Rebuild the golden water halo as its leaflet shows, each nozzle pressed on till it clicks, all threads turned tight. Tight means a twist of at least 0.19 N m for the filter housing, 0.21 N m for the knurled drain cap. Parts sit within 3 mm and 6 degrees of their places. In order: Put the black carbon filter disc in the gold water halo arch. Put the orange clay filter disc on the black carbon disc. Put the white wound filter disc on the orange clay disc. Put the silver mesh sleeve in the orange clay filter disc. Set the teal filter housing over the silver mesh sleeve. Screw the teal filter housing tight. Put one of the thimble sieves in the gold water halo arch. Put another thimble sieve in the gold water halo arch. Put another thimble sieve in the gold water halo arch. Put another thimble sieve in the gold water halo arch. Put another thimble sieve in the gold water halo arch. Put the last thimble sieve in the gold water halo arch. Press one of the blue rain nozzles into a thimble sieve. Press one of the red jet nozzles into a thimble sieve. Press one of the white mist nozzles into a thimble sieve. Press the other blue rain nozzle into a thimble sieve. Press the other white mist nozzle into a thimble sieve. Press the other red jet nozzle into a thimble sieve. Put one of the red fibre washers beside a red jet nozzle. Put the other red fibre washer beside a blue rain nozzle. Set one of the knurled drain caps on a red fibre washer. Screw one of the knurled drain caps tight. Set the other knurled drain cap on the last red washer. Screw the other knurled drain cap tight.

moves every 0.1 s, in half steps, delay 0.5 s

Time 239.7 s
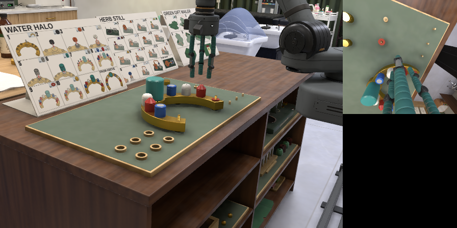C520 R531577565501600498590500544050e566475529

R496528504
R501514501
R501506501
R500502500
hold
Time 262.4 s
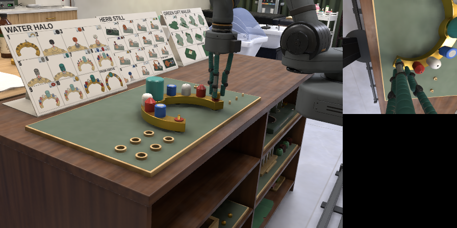C520 R545586540500600499400500491026e574468515

R500500500500610500500e502510487
R500500500500610500500
R500500500501610499500
R500500500499608499500
R500500500500608500500
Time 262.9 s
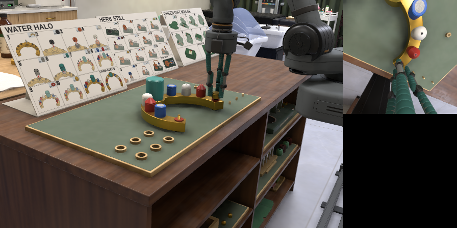C520 R545586540500600499442501581026e574469514

R500500500500610500500
R500500500500610500500
R500500500500610500500
R500500500500610500500
R500500500500608500500
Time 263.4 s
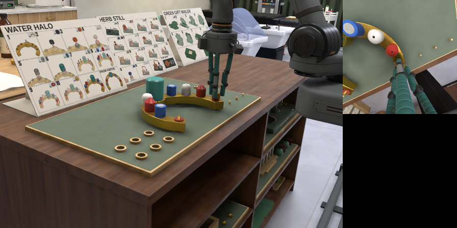C520 R545586540500600499541501591026e574470512

R500500500501608499500
R500500500500610497500
R500500500500610500500
R500500500500608500500
R500500500500608500500
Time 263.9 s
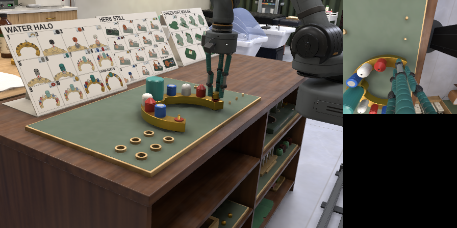C520 R545586540500600499599500511026e575471511

R500500500500610500500e504508493
R500500500500610500500
R500500500501610499500
R500498500499610499500
R500498500500608500500
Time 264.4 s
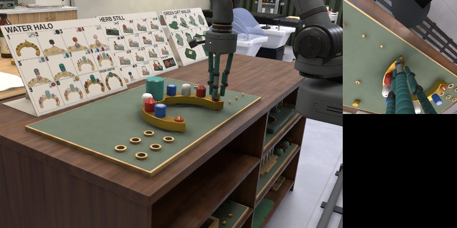C520 R545587540500600499560499420026e575472511

R500498500501600499500
R500498500500564500500
hold
hold
R500498500500500500500
